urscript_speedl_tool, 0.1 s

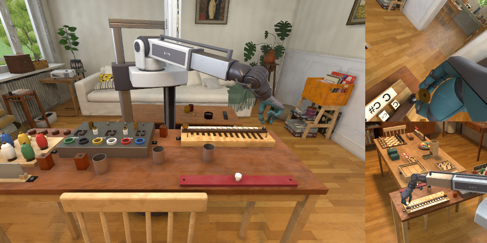R 379 337 711, 0 100 0, 96 0 27, 20, tips 15 30 122, 23 64 123, 6 66 123, -8 28 65, -16 31 56. Base. Camera 426, 1 44 90, 100 -2 0

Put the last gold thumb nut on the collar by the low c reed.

speedl(in_tool([0.011, -0.007, 0.029, -0.08, -0.02, -0.01]), a=5)
rq_move(241)
set_thumb([0.000, 0.000, 0.000])
set_index([0.000, 0.000, 0.000])
set_middle([0.000, 0.000, 0.000])
set_ring([0.000, 0.000, 0.000])
set_little([0.000, 0.000, 0.000])
set_base([0.000, 0.000, 0.00])
